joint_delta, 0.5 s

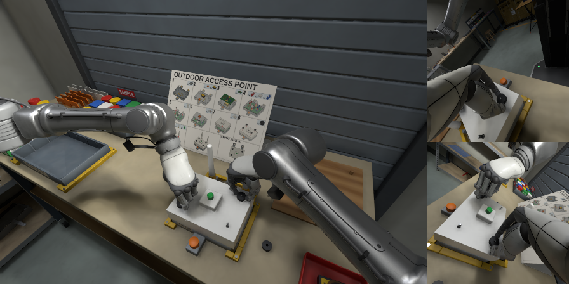R joints 43 57 -39 111 86 -66 -22, 608 -208 91, 1 0 -100, 29 96 1, 11, tips 15 31 135, 17 69 135, 7 48 68, -11 47 60. L joints 75 31 -70 95 111 -69 -59, 540 -58 89, 0 0 -100, 64 76 0, 10, tips 15 -32 134, 16 -68 135, 7 -49 68, -11 -47 60. Torso joints 745. Base. Camera 262 -271 573, 71 28 -64, 32 -95 -6

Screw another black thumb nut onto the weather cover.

R500500500500500499501512t499492499i500510500m500499505r500498505 L499499499499499499499513t499509499i500489500m500501505r500501505 B500500500
